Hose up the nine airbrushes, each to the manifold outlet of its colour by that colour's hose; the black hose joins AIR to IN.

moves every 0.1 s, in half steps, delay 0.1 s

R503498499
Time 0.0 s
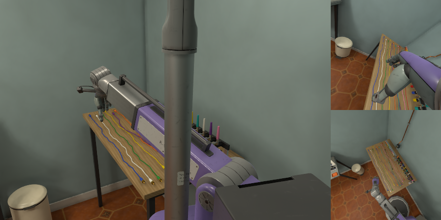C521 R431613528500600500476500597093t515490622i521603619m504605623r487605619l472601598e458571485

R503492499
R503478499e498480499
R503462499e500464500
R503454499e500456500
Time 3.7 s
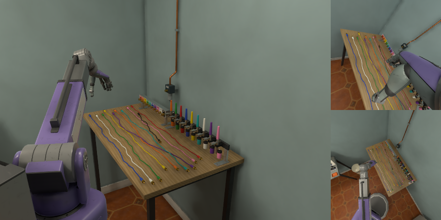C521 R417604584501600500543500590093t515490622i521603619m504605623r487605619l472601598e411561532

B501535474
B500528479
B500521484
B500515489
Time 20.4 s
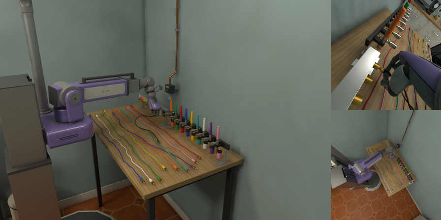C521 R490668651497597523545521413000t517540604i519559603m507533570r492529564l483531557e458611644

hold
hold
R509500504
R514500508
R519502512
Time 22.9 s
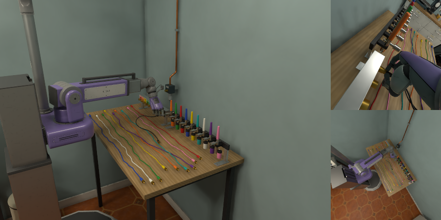C521 R494668653501597525546522414000t514541604i519560603m507533570r492529564l483531557e459612645

hold
hold
R498498499t503513490i502488492r500500499
Rt500501500i500501500r500501500
R500498500t500499500r499500500
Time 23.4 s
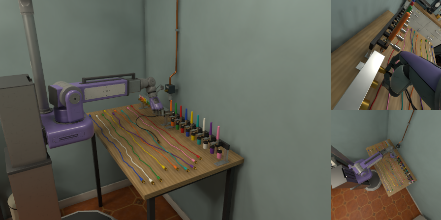C521 R494668653501597525546522414000t515541604i520560603m507533570r492529564l483531557e459612645

R501500503r500500499
Rt500499500i499500500r500500499
R498500499t500498500i500501500
R495500496t500494500i499504501m500500501r500500501l500500501
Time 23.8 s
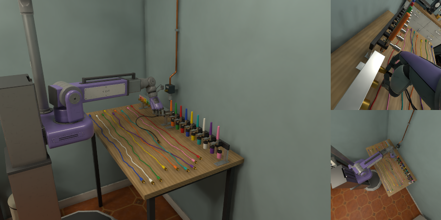C521 R494668653501597525546522414000t514540604i519562603m507533570r492529565l483531557e460612645

R491496495t501491500i498506502m500501508r500501506l500500502
R488484491t502493500i498506502m500501511r500501507l500500508
R484470492t502496500i499503501m499502511r499502509l500500510
R471458502500494500500t502498500i500499500m499502507r499501507l500501509
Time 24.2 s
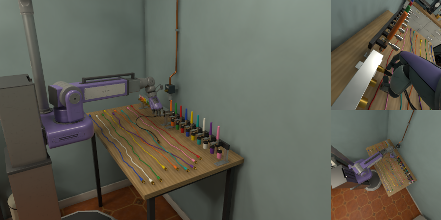C521 R492667652501597525546522414003t515532604i518567605m507533577r492530570l483531560e458611644

R456454519497488501500i500497500m499502506
R434460548497480501500m500501503r500501502l500502504
R419472576496472500500m500501503r500501501l500501502
R415482594496464500500r500500501l500501502
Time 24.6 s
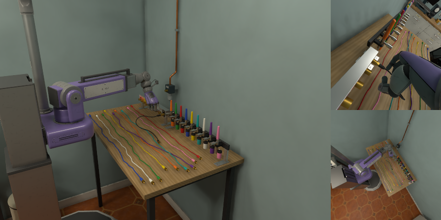C521 R484659656499597523552521417006t517530604i518566605m506535585r491531577l482532568e450604647

R417490599493460502500m500501501
R418498601493456502500
R419502604493452502500l500500501
R421504605492448499500
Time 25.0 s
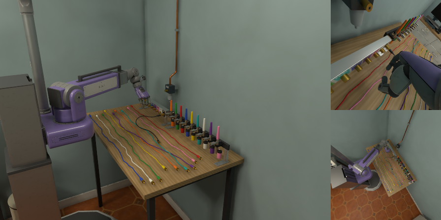C521 R466656676493598517572517433006t517530604i518566605m506536586r491531579l482532570e434603661

R425506606492448499500
R427508607494448500500
R428510609494448498500
R430512610494450498500
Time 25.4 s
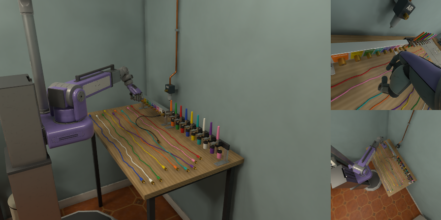C521 R450658697490599507592512462006t517530604i518566605m506536586r491531579l482532570e419604676

R431514613496452499500
R436518615498456499500
R443522615501460498500
R465526607502466501500
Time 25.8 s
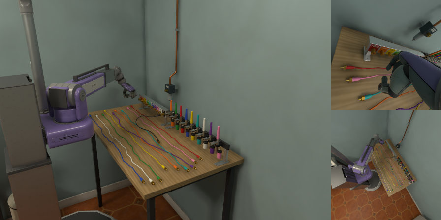C521 R435661719490600500599510494006t517530604i518566605m506536586r491531579l482532570e407607692

R492532593502472501500
R526542566504478501500
R544554541504482501500
R540556518
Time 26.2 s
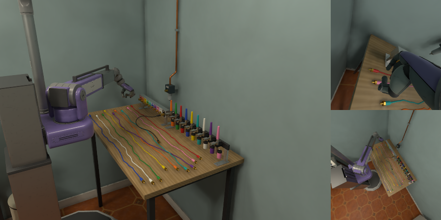C521 R432667738491600498599509514006t517530604i518566605m506536586r491531579l482532570e405613706

R523550507502494501500
R509530499
hold
hold
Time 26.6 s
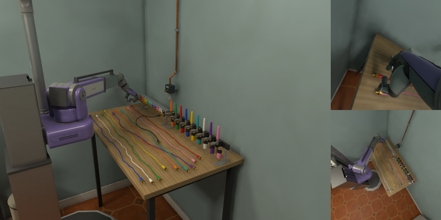C521 R437677741490599498597510520006t517530604i518566605m506536586r491531579l482532570e410621708

hold
hold
R498498499496490499500
R496498499490480498500
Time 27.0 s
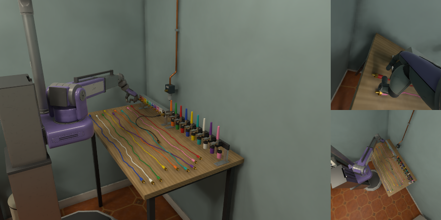C521 R437677741490599498597510520006t517530604i518566605m506536586r491531579l482532570e410621708

R494498500482468497500
R491496501480462497500
R491496501482466497500
R494496498486474497500
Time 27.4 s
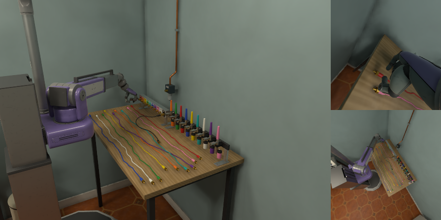C521 R436677741495599484591511540006t517530604i518566605m506536586r491531579l482532570e410621709

R497498497492486499500
R499498497
hold
hold
R501514496502500501500
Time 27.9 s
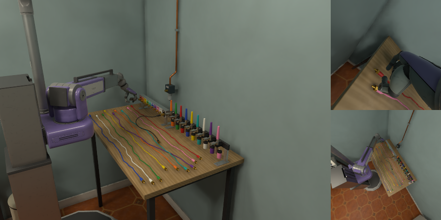C521 R435677740497598479587513547006t517530604i518566605m506536586r491531579l482532570e409621710

R504528495501498503500
R508534495
R510530497500498504500
R506524496
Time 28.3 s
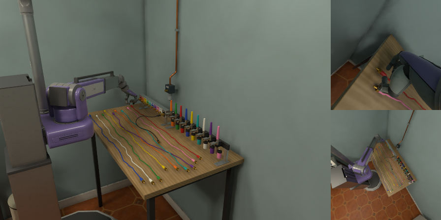C521 R436682740496598479587514548006t517530604i518566605m506536586r491531579l482532570e411625709

R501518496
R501510498
R501506498
hold
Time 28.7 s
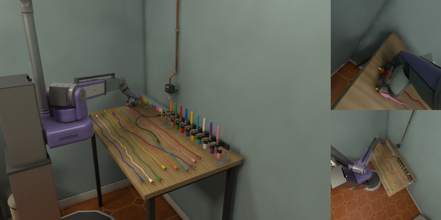C521 R437686740495598479586515549006t517530604i518565605m506536586r491531579l482532570e412628709

hold
R498506499t500504500i500497500
Rt500505500i500496500
R496506500
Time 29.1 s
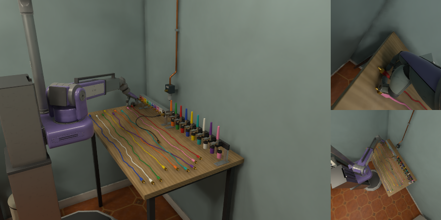C521 R437686740494598479586515548005t517530604i518564604m506536586r491531579l482532570e412628709

Rt501504500i501496500
R498508499t501503500i501496499
R498508499i501496499
Rt502502498i501496498r500500499
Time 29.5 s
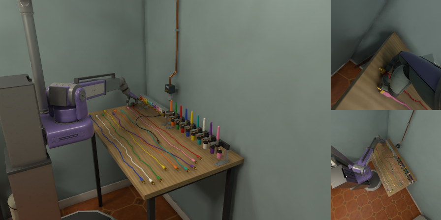C521 R437686740494598479586516548000t516535604i519559604m506536586r491531579l482532570e412628710

Rt503512492i502488492m500499497r500499496l501500498
Rt504521486i504481485m500498496l501499496
Rt504523484i504479483m500498496r500499496l502499496
Rt504525483i504479483m500498496r500499496l502499496
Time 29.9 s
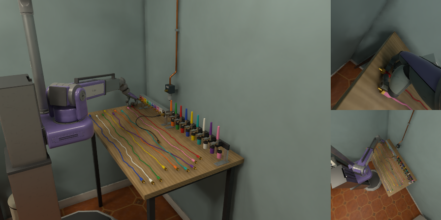C521 R436686740494598479586515548000t517537603i520556602m506535584r491531576l482532568e412628710

Rm500498496r500499496l502500496
Rt505524482m500499496r500499496l501499496
Ri505478482m500499496r500499496l501499496
Rm501499496r500499496l500499496
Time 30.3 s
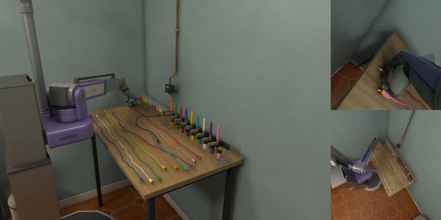C521 R436686741494598479586515549000t516538603i520557602m506533579r492529572l484531563e412628710

R498492499m501499496r500499496
R496474499499500497500t505524481m500499496r500499496
R494448498500508496500m500500496r500500496l500501499
R493420495501518496500
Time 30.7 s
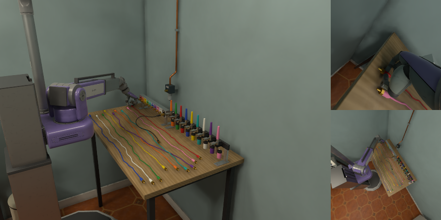C521 R436685741495598479586515548000t517538604i519556603m507532575r492528568l484530558e411627710

R494408493501534498500
R497410490502548501500t504524479m500500497r500500497l500500499
R501418487501560503500
R502426484503564503500
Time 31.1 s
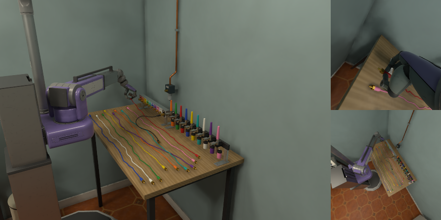C521 R435668740492598482595513529000t517538604i519556603m507532571r492528566l483531557e409613712

R502434484503566503500
R501438481503566503500
R502444477503564503500
R505452470503560503500
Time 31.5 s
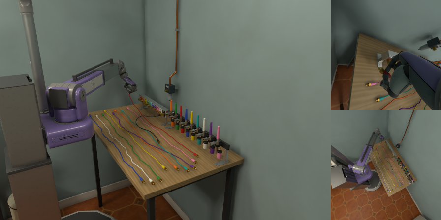C521 R435655737483598490598515485000t518538604i519557603m507532569r492528565l483531556e411601717

R507472464504558501500
R508502462504558501500
R509530465504558501500
R510548468504560501500
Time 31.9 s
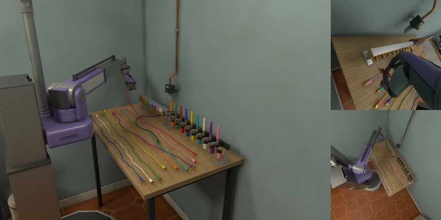C521 R436649731480598501583518447000t518538604i519557603m507532569r492528565l483531556e415596717

R513560473504560501500
R513566477504558500500
R517562485503548499500
R521548495503532499500
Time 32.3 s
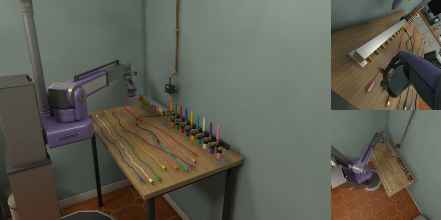C521 R439661726482598513555520419000t518538604i519557603m507532569r492528565l483531556e422606716

R519530501502516501500
hold
R503502499
hold
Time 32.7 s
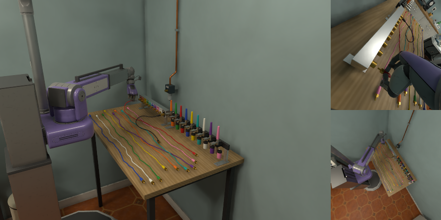C521 R442669726485598516541521411000t518538604i519557603m507532569r492528565l483531556e427612717

hold
R504494500502498494500
R508492501506498490500
R508492501506498490500
R507496503
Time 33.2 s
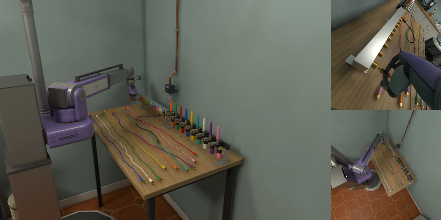C521 R443668727488598518543521412000t518538604i519557603m507532569r492528565l483531556e426612716

R507498503
R507498503
R508498501t503524478r500501498
R508496501
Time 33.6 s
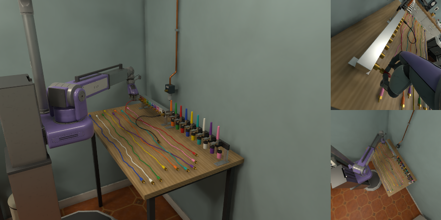C521 R444668728490598519544521413000t518538604i519557603m507532569r492528565l483531556e426612717

R506498500
hold
hold
hold
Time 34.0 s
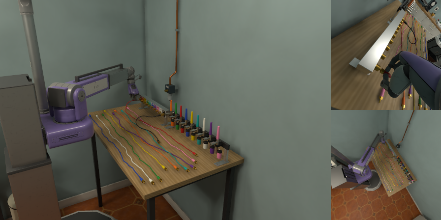C521 R445668728490598519544522413000t517538605i519557603m507532569r492529564l483531556e427612717

hold
hold
R504498501
R509498504
R514498508
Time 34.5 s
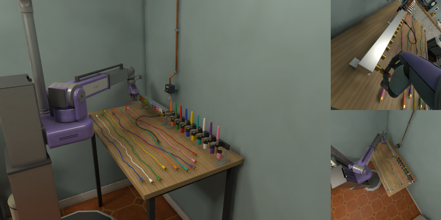C521 R445668728490598519544521413000t517538604i519557603m507532569r492529564l483531556e427612717

R517500511
R520500514
R522500515t506523480i506477479
R522502515
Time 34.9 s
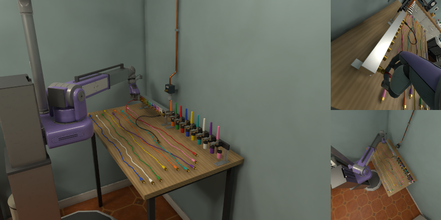C521 R447668729490598519544521413000t515538604i519557604m507532569r492529564l483531556e429612719

R517502513
R515500512
hold
hold
R508500507
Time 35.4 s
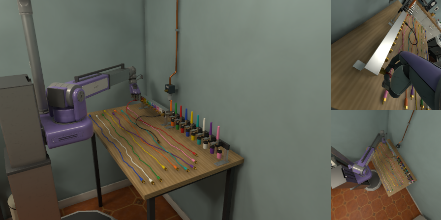C521 R448668730491598519543521412000t514539604i519557604m507532569r492529564l483531556e430612719

R503498503
R497498497
R494498493
R494498493
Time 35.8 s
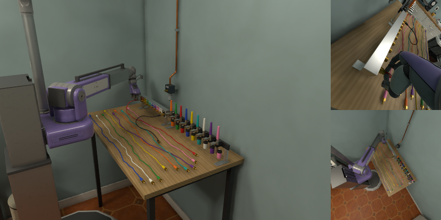C521 R448668729491598520544522413000t515538605i519557604m507532569r492529564l483531556e429612718

R495498496
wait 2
R497498497t502514491i502487491
R499498497t499500500i500501500r500499500
Rt500499500r500500501
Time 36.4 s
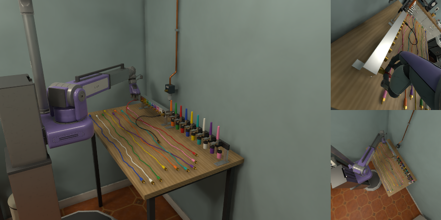C521 R447668729490598519544522413000t516538605i520557604m507532569r492529564l483531556e429611718

Rt500499500r500500499
Rt501499499i500501500r500500499
Rt500498500r500500499
R495498496t500495500i499505501m500500501r500500501
R492494493t500491501i498508502m500501508r499501505l500500505
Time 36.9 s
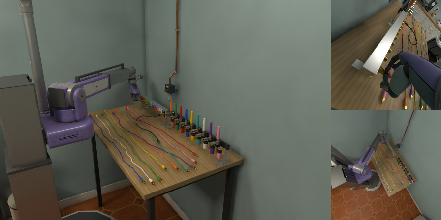C521 R447668729490598519544521413000t516535605i520559604m507532569r492529564l483531556e429611718

R489478489498494499500t501494500i498508501m499502513l500499507
R486462486498488499500t501498499i499503500m499503513l499501507
R476458489494470500500t501501499m500501505r500501507l500501505
R467466492492452499500m500501503r500502507
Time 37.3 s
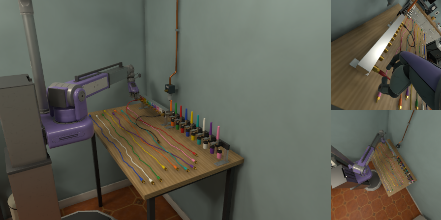C521 R445663727489598517549520415007t517529605i518567605m506534582r491530570l482530562e427608716

R460482499489442496500i500499500m500501503r500501506l501500505
R455494504490438494500i500499500l500501506
R456504509490436492500r500500502
R460510508490438492500m500501502l500501502
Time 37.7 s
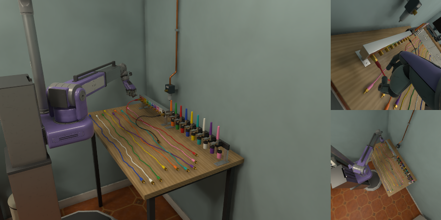C521 R436660727488599505580513441006t517530604i518566605m506535585r491531577l482531569e415606714

R464516510491438490500l500501502
R466522510493436491500m500501501
R471528508495436492500
R478534507497438492500
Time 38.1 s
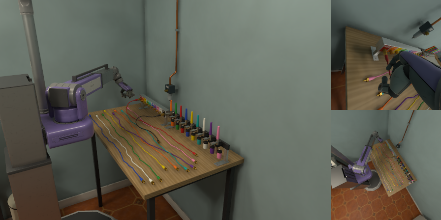C521 R429664729495600494598504482006t517530604i518566605m506536587r491531579l482532570e402611709

R490542505498440493500r500500499
R499546504502446494500
R504544501501460496500
R504538500503476499500
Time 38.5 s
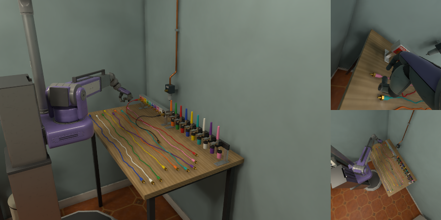C521 R428673730502600492598500521006t517530604i518566605m506536587r491531579l482532570e397619701

R503524497502490501500
hold
hold
hold
